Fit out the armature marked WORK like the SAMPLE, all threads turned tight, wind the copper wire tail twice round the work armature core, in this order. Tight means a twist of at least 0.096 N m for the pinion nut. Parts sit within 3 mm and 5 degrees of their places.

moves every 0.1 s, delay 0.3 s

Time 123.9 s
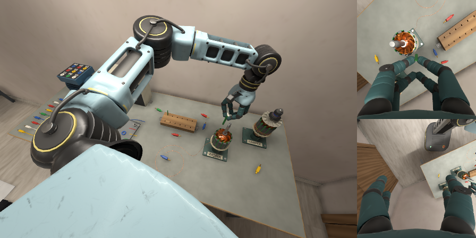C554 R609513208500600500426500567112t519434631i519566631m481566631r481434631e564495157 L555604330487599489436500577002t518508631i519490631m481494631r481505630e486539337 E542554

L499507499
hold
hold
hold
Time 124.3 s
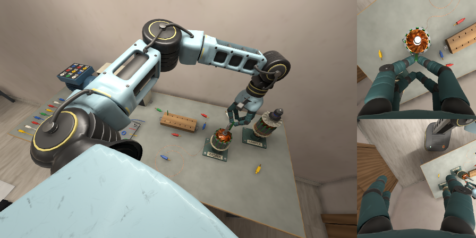C554 R609513208500600500426500567112t519434631i519566631m481566631r481434631e565495157 L558607327488599488432500574002t518508631i519490631m481494631r481505630e489540336 E542554

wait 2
L498500501
L497500501
hold
L498499500
hold
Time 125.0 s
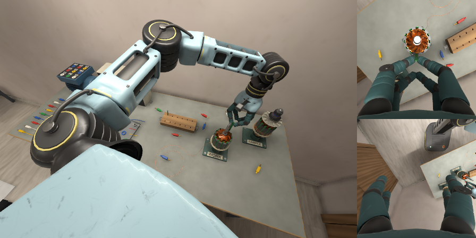C554 R609513208500600500426500567112t519434631i519566631m481566631r481434631e565495157 L558607327488599488432501574002t518508631i519490631m481494631r481505630e488540336 E542554

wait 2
L499501500
L499503500
L499505499
L499506499
L499506499
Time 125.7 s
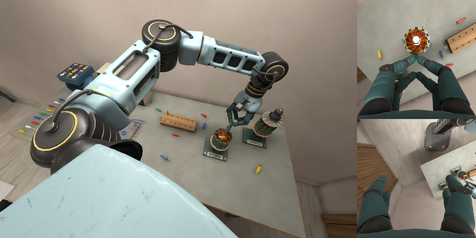C554 R609513208500600500426500567112t519434631i519566631m481566631r481434631e565495157 L557607327488599488432501574002t518508631i519490631m481494631r481505630e488540336 E542554

L498506500
L498505500
L498505500
L499505500
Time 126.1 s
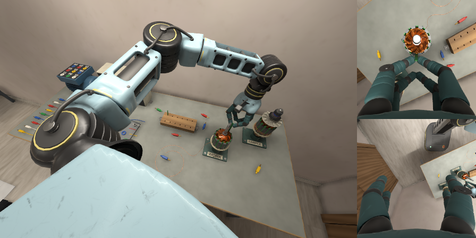C554 R609513208500600500426500567112t519434631i519566631m481566631r481434631e565495157 L558610327488599488432501574002t518508631i519490631m481494631r481505630e489541336 E542554

L499506499
L499506499
L498506499
L498506500
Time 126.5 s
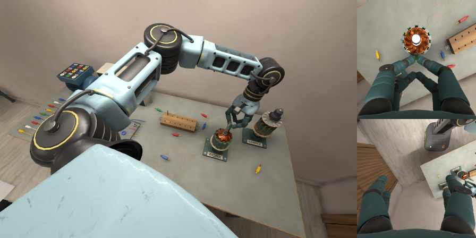C554 R609513208500600500426500567112t519434631i519566631m481566631r481434631e565495157 L558612327488599488432501574002t518508631i519490631m481494631r481505630e489542336 E542554

L498506500
L499506500
L499506500
L499505500
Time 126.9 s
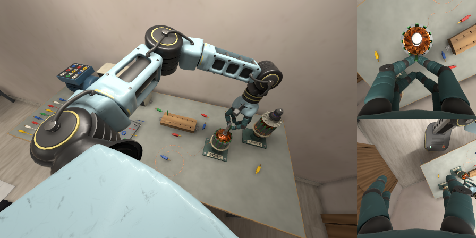C554 R609513208500600500426500567112t519434631i519566631m481566631r481434631e565495157 L557614327488599488432501574002t518508631i519490631m481494631r481505630e489543336 E542554

L498505500500499500500e503500499
L498506500
L499506500
L499504500
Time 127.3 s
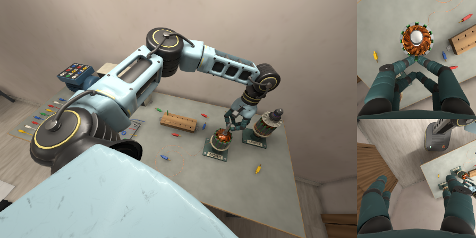C554 R609513208500600500426500567112t519434631i519566631m481566631r481434631e564495157 L557616327488599488433501574002t518508631i519490631m481494631r481505630e489544336 E542554

hold
hold
hold
Lt500494498i500510497m500507497r500492497
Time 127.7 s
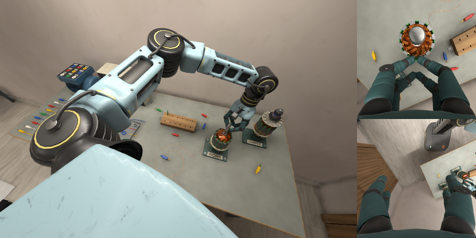C554 R609513208500600500426500567112t519434631i519566631m481566631r481434631e565495157 L558618327488599488432500573002t518508631i519490631m481494631r481505630e490545336 E542554

Lt500498499i500503499m500502499r500497499
Lt500501500i500499500m500499500r500501500
Lt500503500i500497500m500497500r500503500
Lt500505500i500495500m500495500r500505500
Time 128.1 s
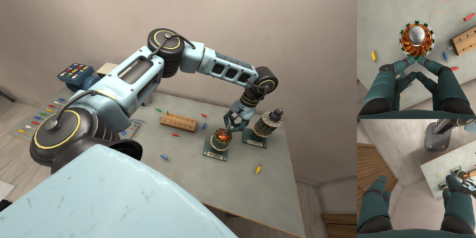C554 R609513208500600500426500567112t519434631i519566631m481566631r481434631e565495157 L557618327488599488432500573003t518509631i519490632m481493631r481505631e490545336 E542554

Lt500506500i500494499m500494500r500507500
Lt500504500i500498499r500507500
hold
Lm500498500
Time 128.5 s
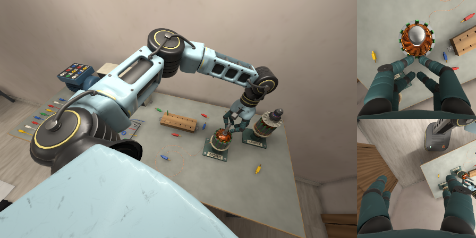C554 R609513208500600500426500567112t519434631i519566631m481566631r481434631e565495157 L557618327488599488432500573010t518513631i519486632m481490631r481509631e490545336 E542554

hold
L498498499
L498495500
L498491501500501500500
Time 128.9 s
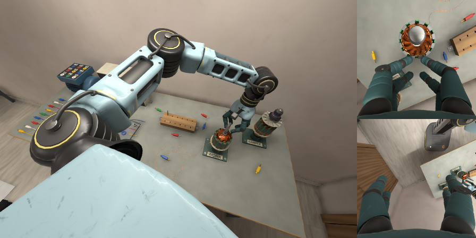C554 R609513208500600500426500567112t519434631i519566631m481566631r481434631e565495157 L557618327488599488432500573015t518516631i519485631m481486631r481515631e490545336 E542554

L494489505500503500500
L488488510500506500500
L478492520500511499500
L468497529500516499500
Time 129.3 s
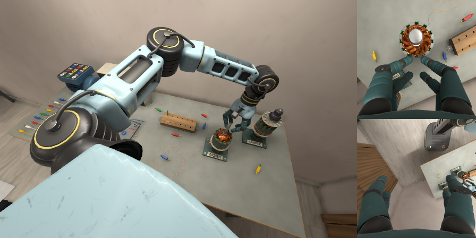C554 R609513208500600500426500567112t519434631i519566631m481566631r481434631e564495157 L557616328488599488433500574015t518516631i519485631m481485631r481515631e489543336 E542554

L456506538501521499500
L447513542501524499500
L441518541501526500500
L437520538501527500500
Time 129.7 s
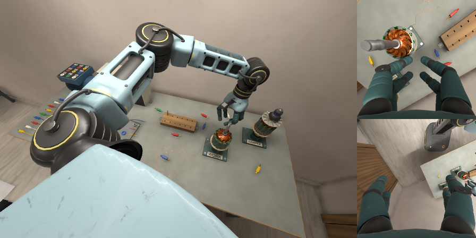C554 R609513208500600500426500567112t519434631i519566631m481566631r481434631e564495157 L547615337487599491447501585015t518516631i519485631m481485631r481515631e479542340 E542554

L434520533501527500500
L432521531501527499500e443503500
L432520529500527499500
L432520529500527499500
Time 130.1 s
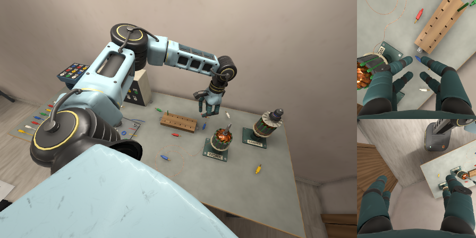C554 R609513208500600500426500567112t519434631i519566631m481566631r481434631e565495157 L529621350486599496473501596015t518516631i519485631m481485631r481515631e466544343 E542554

L436521527500526500500
L443523524501523500500
L455522519501519500500
L467520514501514500500
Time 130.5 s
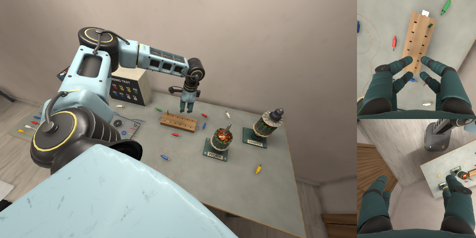C554 R609512208500600500426500567112t519434631i519566631m481566631r481434631e565495157 L502629362488599501510501600015t518516631i519485631m481485631r481515631e440547341 E542554

L480515508
L491511503
L497506500500501500500
hold
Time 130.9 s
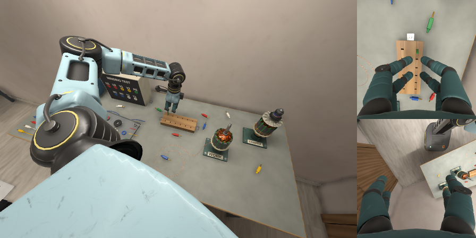C554 R609512208500600500426500567112t519434631i519566631m481566631r481434631e565495158 L490636367489599503528500596015t518516631i519485631m481485631r481515631e433549338 E542554

hold
hold
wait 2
L501499499
hold
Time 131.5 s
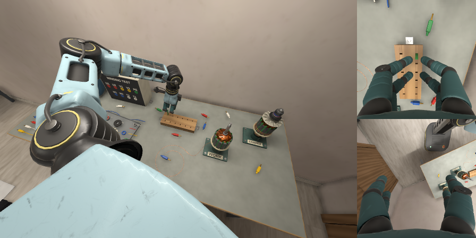C554 R609512208500600500426500567112t519434631i519566631m481566631r481434631e565495158 L488638368489599503530500596015t518516631i519485631m481485631r481515631e432550337 E542554

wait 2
L500506499
L501511499
L501514499
L500512499t500495500i500504500m500505500r500496500
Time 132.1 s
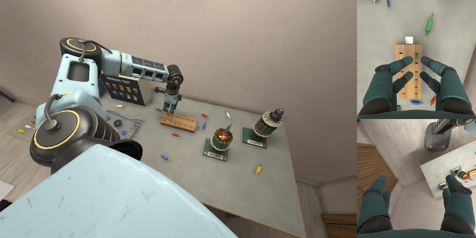C554 R609512208500600500426500567112t519434631i519566631m481566631r481434631e565495158 L489638368489599503529500596015t518516631i519485631m481485631r481515631e432550338 E542554

L499508499
L499505499t500495500i500504500r500496500
Lt500495500i500504500m500505500r500495500
Lt500495500i500504500m500505500
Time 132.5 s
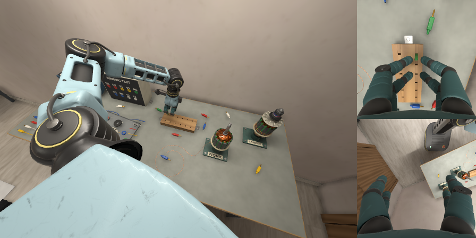C554 R609512208500600500426500567112t519434631i519566631m481566631r481434631e565495157 L489642368488599503529500596011t518513631i519486631m481487631r481513631e434551338 E542554

Lt500499500i500499500r500495500
Lt500501499m500504500r500495500
Lt500496498i500505498m500503499r500497499
Lt500493497i500511496m500507496r500493496
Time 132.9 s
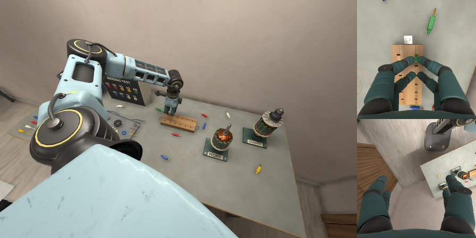C554 R609512208500600500426500567112t519434631i519566631m481566631r481434631e565495158 L489643368489599503529500596004t518509632i519489632m481493631r481509631e434551338 E542554

Lt500490496i500514494m500511494r500490494
Lt500492497i500513495
L500496499
L500492499r500491496
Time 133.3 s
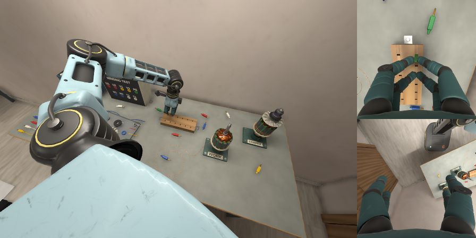C554 R609512208500600500426500567112t519434631i519566631m481566631r481434631e565495158 L489644368489599503529500596003t518508631i519489631m481494631r481506631e434551338 E542554

L501485498500499500500
L503477497500497500500
L511469493500492500500e500490499
L520465487500486500500e506488502
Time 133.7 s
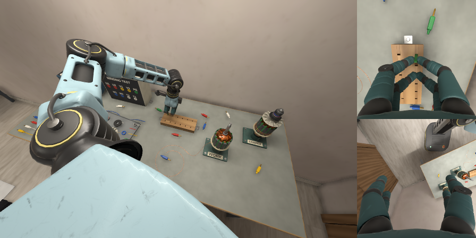C554 R609512208500600500426500567112t519434631i519566631m481566631r481434631e565495157 L489642368489599503529500596002t518507631i519489631m481495630r481506630e433551338 E542554

L532464480500477500500e517486506
L542466474499470500500
L550468470499464499500
L553470468499462499500
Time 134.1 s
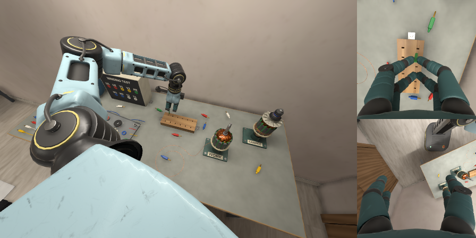C554 R609513208500600500426500567112t519434631i519566631m481566631r481434631e565495157 L494632365489599502518500598002t518507631i519489631m481495630r481506630e435548339 E542554

L554470467499460499500
L554470466499460498500
L555470466499460498500
L555470466499460498500e542484500
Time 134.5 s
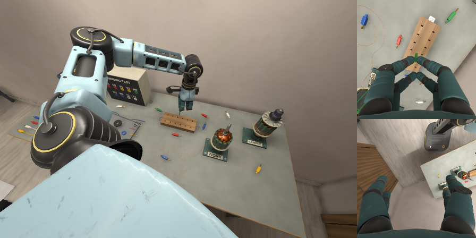C554 R609513208500600500426500567112t519434631i519566631m481566631r481434631e565495157 L511620355489599497475500597002t518507631i519489631m481495630r481506630e447543342 E542554

L555471466500460498500e543485498
L553472467500460498500e542485495
L547479470500464498500
L540487474500469498500
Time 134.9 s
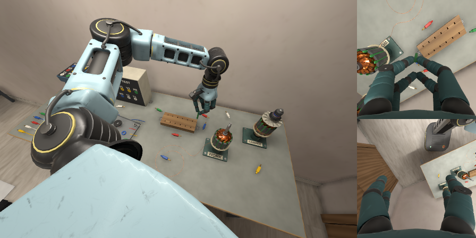C554 R609513208500600500426500567112t519434631i519566631m481566631r481434631e565495157 L531610343494599492432501573002t518507631i519489631m481495630r481506630e461538342 E542554

L529497481500478499500
L519505488500485499500
L509509494
L503510497
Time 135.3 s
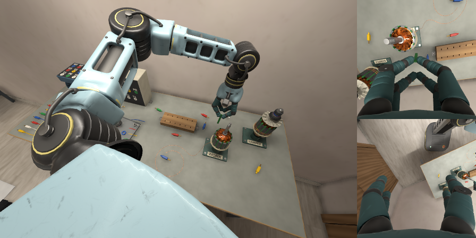C554 R609513208500600500426500567112t519434631i519566631m481566631r481434631e564495158 L546603334498600491409502542002t518507631i519489631m481495630r481506630e471535341 E542554

L499507499
L498503500500500499500
hold
hold
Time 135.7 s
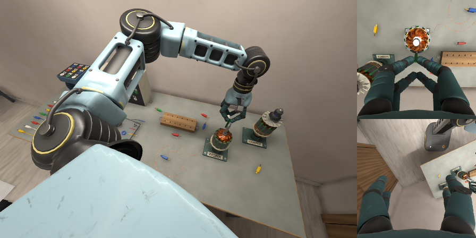C554 R609513208500600500426500567112t519434631i519566631m481566631r481434631e565495157 L551605330500600491405502530002t518507631i519489631m481495630r481506630e476536340 E542554

L499500499
hold
L498502500
L497504500
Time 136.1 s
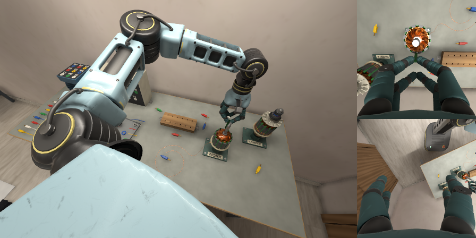C554 R609513208500600500426500567112t519434631i519566631m481566631r481434631e565495157 L551606330500600491405503530002t518507631i519489631m481495630r481506630e476537340 E542554

L497505500i500514494
L498505500
L499506500
L499506500
L499506499
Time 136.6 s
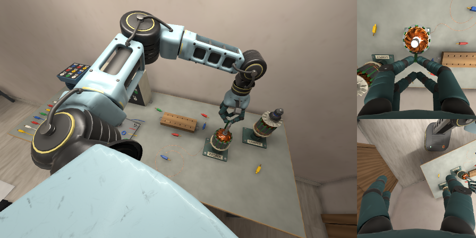C554 R609513208500600500426500567112t519434631i519566631m481566631r481434631e565495157 L551608330500600491405503530002t518507631i519489631m481495630r481506630e476537340 E542554

L499506499
L499506499
L499506499
L499506500
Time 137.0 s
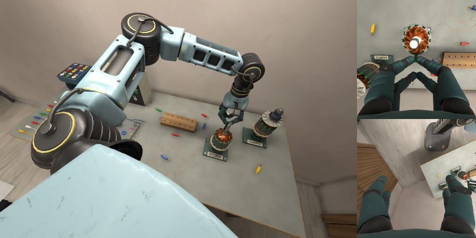C554 R609513208500600500426500567112t519434631i519566631m481566631r481434631e565495157 L551610331500600491405503530002t518507631i519489631m481495630r481506630e476538340 E542554

L499506500
L499506500
L499506499
L499506499
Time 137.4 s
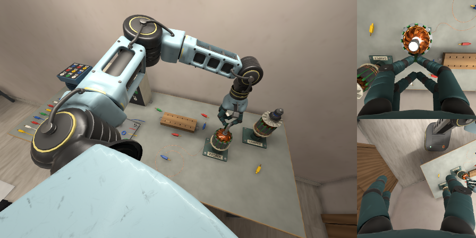C554 R609513208500600500426500567112t519434631i519566631m481566631r481434631e565495157 L551613330500600491405503530002t518507631i519489631m481495630r481506630e477539340 E542554

L499506499
L499506500
L499506500
L499506500
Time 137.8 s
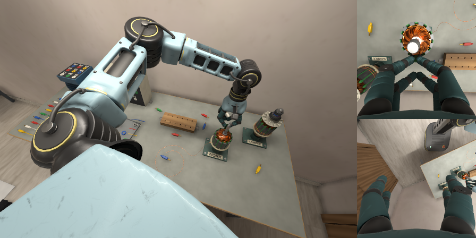C554 R609513208500600500426500567112t519434631i519566631m481566631r481434631e565495157 L551615330500600491405503530002t518507631i519489631m481495630r481506630e477540340 E542554

L499505499
L499503499
hold
hold
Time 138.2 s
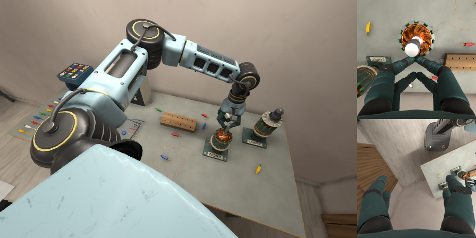C554 R609513208500600500426500567112t519434631i519566631m481566631r481434631e565495157 L551617330500600491405503530002t518507631i519489631m481495630r481506630e477541340 E542554

L499500500
hold
hold
hold
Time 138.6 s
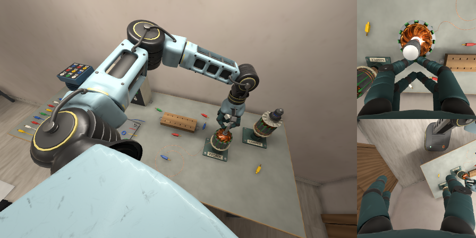C554 R609513208500600500426500567112t519434631i519566631m481566631r481434631e565495157 L551618330500600491405503530002t518507631i519489631m481495630r481506630e478542340 E542554

hold
L498500500
hold
hold
hold
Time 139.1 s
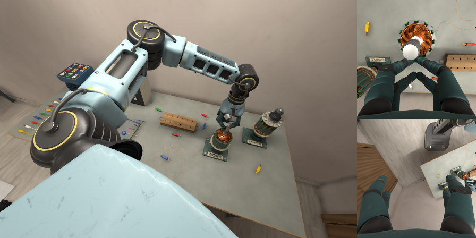C554 R609513208500600500426500567112t519434631i519566631m481566631r481434631e565495157 L551618330500600491405503530002t518507631i519489631m481495630r481506630e477542340 E542554

Lt500497499i500507497m500505498r500495498
Lt500499500i500501500m500501500r500501500
Lt500502500i500498500m500498500r500502500
Lt500504500i500496500m500496500r500504500
Lt500507500i500495499m500493500r500505500
Lt500506500m500493500r500505500
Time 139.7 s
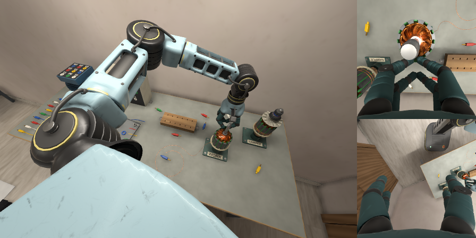C554 R609513208500600500426500567112t519434631i519566631m481566631r481434631e565495157 L551618331500600491405503530004t518508631i519488632m481494631r481508631e477542340 E542554

Li500498499r500504500
Lt500504500i500498500r500503500
Lt500504501
L498499500m500499501
